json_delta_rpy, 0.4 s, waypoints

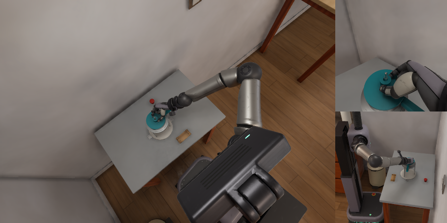R 476 -52 181, -8 70 -71, 99 13 1, 14, tips 14 19 104, 13 55 105, 5 38 54, -9 35 49. Base. Camera 139 55 1113, 31 -17 -93, -72 -69 -11

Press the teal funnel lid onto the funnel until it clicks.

{"arm": {"position": {"x": 1.1, "y": -8.0, "z": 10.5}, "grip": 0.26, "thumb": {"thumb_x": 0.0, "thumb_y": -5.2, "thumb_z": 0.0}, "index": {"index_x": 0.1, "index_y": 4.8, "index_z": 0.2}, "middle": {"middle_x": 0.0, "middle_y": 0.1, "middle_z": 0.3}, "ring": {"ring_x": 0.0, "ring_y": 0.0, "ring_z": 0.1}}, "base": {"forward": -0.1, "left": -0.1, "turn_left": 0.0}}
